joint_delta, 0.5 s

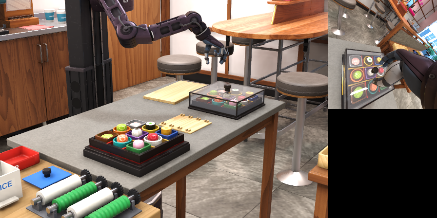R joints 39 26 -34 87 42 -70 -2, 576 -112 194, 1 -1 -100, 85 52 0, 43, tips 13 11 105, 20 67 105, 5 67 105, -8 34 55, -18 33 50. Torso joints 831. Base. Camera 1124 -1877 607, -38 87 -32, 92 40 -1

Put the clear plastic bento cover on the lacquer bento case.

R499503502511503492505501t500499500i500500500m500500500r500500499l500500500 B500500500
